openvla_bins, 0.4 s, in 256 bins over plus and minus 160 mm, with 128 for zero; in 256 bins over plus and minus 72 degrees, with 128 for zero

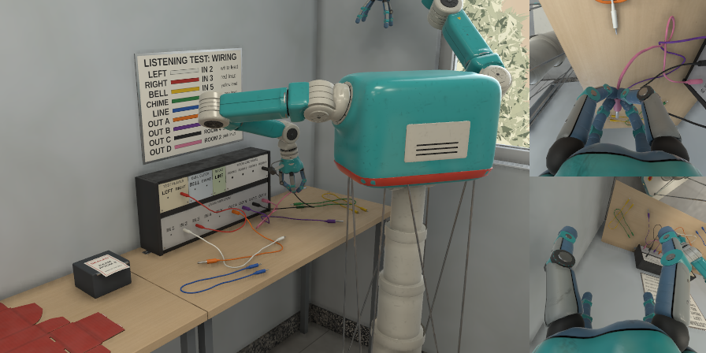R 403 -567 1869, -12 91 39, -91 5 -40, 126, tips 0 -73 123, 72 0 123, 0 72 123, -72 0 123. L 101 46 1778, 13 91 40, -99 11 8, 7, tips 0 6 120, 7 0 121, 0 -14 123, -14 0 123. Base. Camera 1485, -1 -96 -29

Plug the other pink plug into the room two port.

128 128 128 128 128 128 255 128 128 128 128 128 128 128 128 128 128 128 128 111 104 123 126 63 109 0 128 128 128 128 128 128 128 128 128 128 128 128 128 128 128
